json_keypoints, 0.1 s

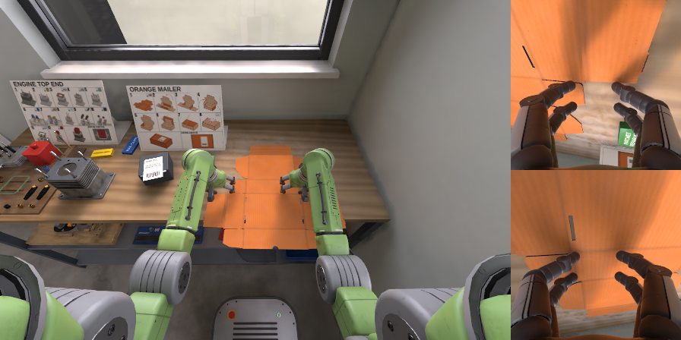R 556 -158 874, 26 13 -96, -4 99 13, 52, tips 19 -31 146, 18 38 147, -18 38 147, -18 -38 147. L 557 138 873, 26 -14 -96, 4 99 -14, 52, tips 19 30 145, 18 -38 146, -18 -38 146, -18 37 146. Base. Head 0 52. Camera 107 0 1569, 62 0 -79, 0 -100 0
{"right": {"points": [525.2, -174.5, 989.1, 557.6, -194.2, 869.7, 554.9, -122.4, 879.0], "thumb": [18.8, -30.5, 145.7], "index": [18.4, 37.9, 146.5], "middle": [-18.4, 37.9, 146.5], "ring": [-18.4, -37.9, 146.6]}, "left": {"points": [526.2, 155.2, 987.8, 558.7, 173.4, 868.2, 555.9, 102.4, 878.2], "thumb": [19.0, 29.9, 145.3], "index": [18.4, -37.9, 146.5], "middle": [-18.4, -37.9, 146.5], "ring": [-18.4, 37.4, 146.4]}, "base": [0.0, 0.0, 0.000], "head": [-0.002, 0.906]}

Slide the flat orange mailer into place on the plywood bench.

{"right": {"points": [525.0, -174.8, 986.3, 557.4, -195.4, 866.4, 554.6, -120.1, 876.8], "thumb": [18.8, -34.5, 146.7], "index": [18.4, 38.0, 146.6], "middle": [-18.4, 38.0, 146.6], "ring": [-18.4, -38.2, 146.6]}, "left": {"points": [524.6, 165.8, 985.3, 556.7, 188.8, 865.0, 553.7, 109.0, 876.0], "thumb": [18.0, 38.9, 146.3], "index": [18.4, -38.2, 146.5], "middle": [-18.4, -38.2, 146.5], "ring": [-18.4, 37.7, 146.4]}, "base": [0.0, -0.1, 0.000]}
